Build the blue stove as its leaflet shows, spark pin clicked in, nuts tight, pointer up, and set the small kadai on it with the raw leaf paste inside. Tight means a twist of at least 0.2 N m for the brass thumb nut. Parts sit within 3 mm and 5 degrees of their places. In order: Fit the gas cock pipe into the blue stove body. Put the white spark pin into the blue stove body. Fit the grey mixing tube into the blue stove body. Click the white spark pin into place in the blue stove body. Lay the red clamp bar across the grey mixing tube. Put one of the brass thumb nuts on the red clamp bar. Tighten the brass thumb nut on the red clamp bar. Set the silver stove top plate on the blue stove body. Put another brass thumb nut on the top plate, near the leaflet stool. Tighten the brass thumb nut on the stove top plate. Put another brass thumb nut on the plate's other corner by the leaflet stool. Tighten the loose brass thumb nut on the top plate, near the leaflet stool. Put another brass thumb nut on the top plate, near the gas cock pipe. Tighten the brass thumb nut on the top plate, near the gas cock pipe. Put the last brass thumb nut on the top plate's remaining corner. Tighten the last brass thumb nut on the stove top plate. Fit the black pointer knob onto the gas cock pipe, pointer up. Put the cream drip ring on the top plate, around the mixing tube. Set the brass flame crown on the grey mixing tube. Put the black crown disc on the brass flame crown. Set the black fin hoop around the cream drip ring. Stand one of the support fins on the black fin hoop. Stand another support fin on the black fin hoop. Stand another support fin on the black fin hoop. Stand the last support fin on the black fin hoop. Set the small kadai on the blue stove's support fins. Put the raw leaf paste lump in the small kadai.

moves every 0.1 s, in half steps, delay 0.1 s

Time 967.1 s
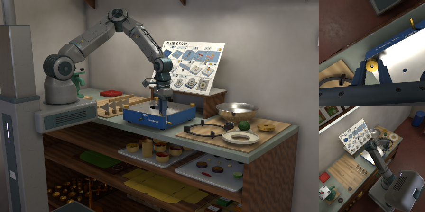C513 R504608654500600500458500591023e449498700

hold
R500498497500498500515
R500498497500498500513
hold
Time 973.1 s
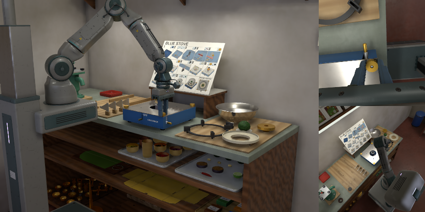C513 R504608653500600500431500427024e449486679

R499498499500550500500
R499498499500550500500
R499498499500550500500
R499498499499550501500
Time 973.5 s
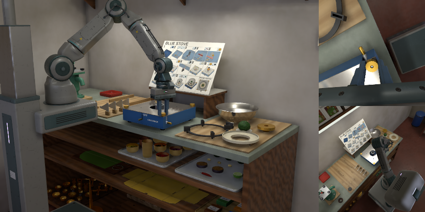C513 R504608653500600500410500456025e449488684

R500500500500482500500
hold
hold
hold
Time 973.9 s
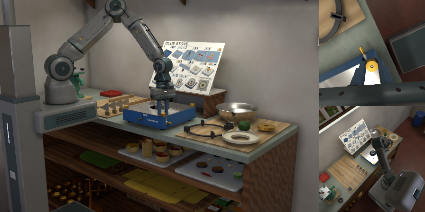C513 R504608653500600501412500453025e449488683

hold
R500500500500518500500
R500500500500538500500
R500500500499550501500
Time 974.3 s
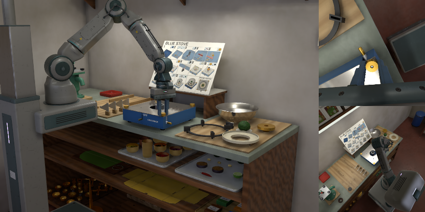C513 R504608653500600501408500460025e449488684

R500500500499550501500
R500500500500550500500
R500500500500546500500
R500500500500528500500
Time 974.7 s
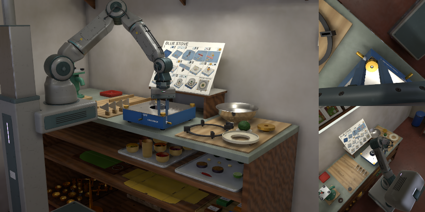C513 R504608653500600500400500495025e449490688

R500500500500510500500
hold
hold
R500500500500500500515
hold
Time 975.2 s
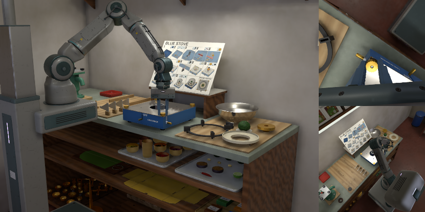C513 R504608653500600500400500503023e449491689

hold
hold
R501482501
R500450503
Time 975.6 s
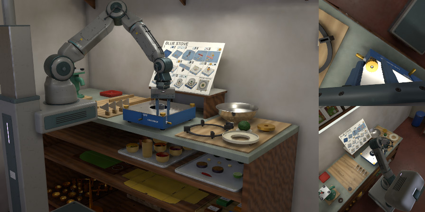C513 R504608653500600500400500503038e449491689

R508436530
R519448576
R526468603
R523480594e478512549
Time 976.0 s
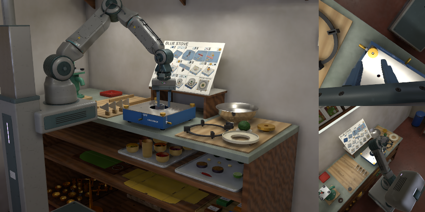C513 R506598660500600501400500503038e443486692

R515488559
R508496527
hold
R500500500
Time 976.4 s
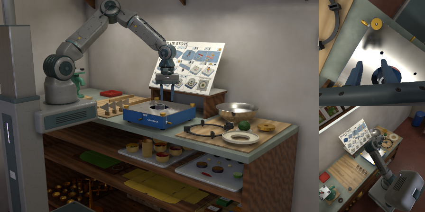C513 R509595674499600500400499503038e440488699

hold
Re501492487
Re503478465
Re505470449
